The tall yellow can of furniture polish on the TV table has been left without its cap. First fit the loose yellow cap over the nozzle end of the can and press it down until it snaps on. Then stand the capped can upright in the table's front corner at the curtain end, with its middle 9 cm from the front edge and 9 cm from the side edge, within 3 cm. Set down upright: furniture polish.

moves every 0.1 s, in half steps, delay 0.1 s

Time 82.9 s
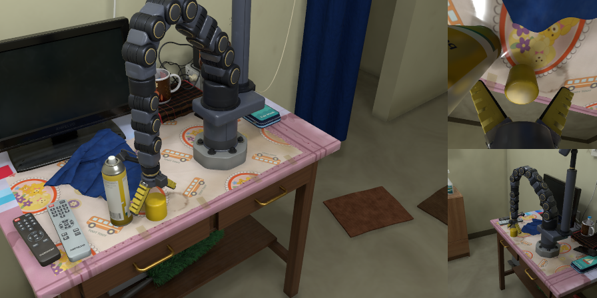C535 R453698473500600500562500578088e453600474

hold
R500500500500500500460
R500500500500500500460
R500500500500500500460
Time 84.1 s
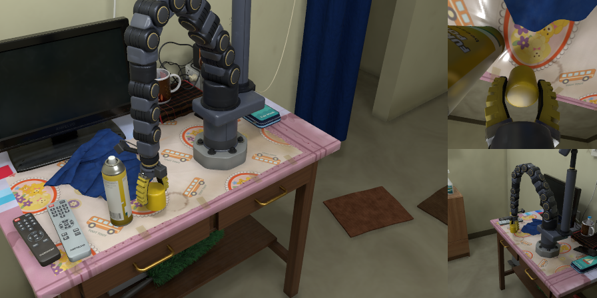C535 R454685473500600500562500578050e457585481

R498408499e529422545
R498408499e532426544
R497406497e527432548
R494406498
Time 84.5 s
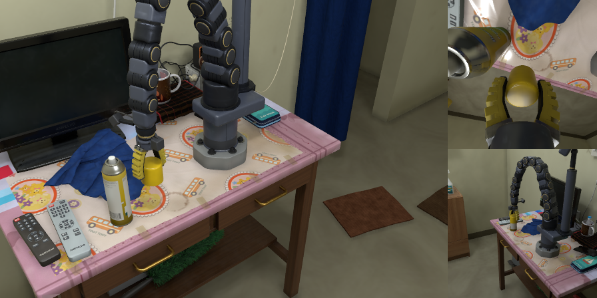C535 R453665473500600499562500578050e463568492

R479416494
R454432488
R434458483
R424484482
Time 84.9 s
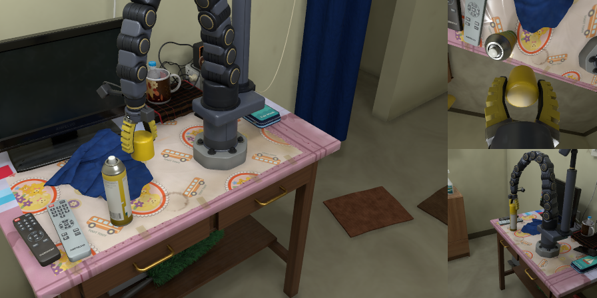C535 R446647471500600500562500578050e460561498

R433498486
R452502487
R473504493
R488500497
